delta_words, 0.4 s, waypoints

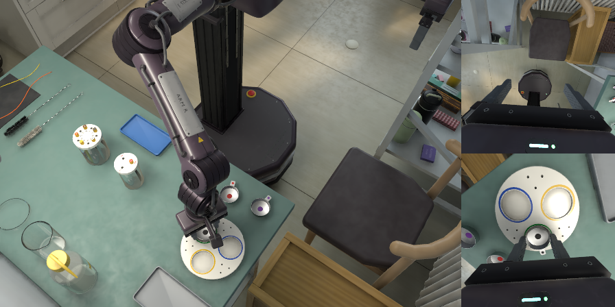R -74 979 355, 0 100 1, -87 0 -50, 49. L 466 707 762, 0 100 0, -59 0 -81, 110. Camera 1853, -1 86 51, 100 1 0

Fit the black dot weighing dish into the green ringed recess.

R right 0 tipaway 0 open 20 L right 0 tipaway 0
